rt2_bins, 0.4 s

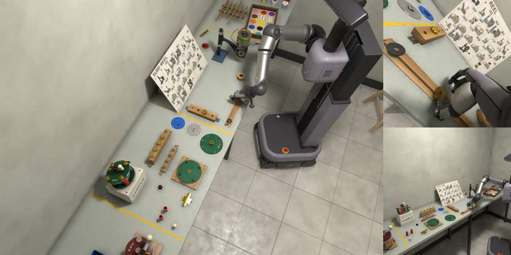R 486 90 27, 0 0 -100, 87 -50 0, 24, tips 13 14 90, 13 65 91, 5 36 62, -8 34 55. Base. Camera 797 1096 1515, -2 -50 -87, -100 4 0

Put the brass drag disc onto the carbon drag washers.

0 128 127 119 128 128 128 178 128 128 128 128 128 128 128 128 128 128 128 128 128 128 128
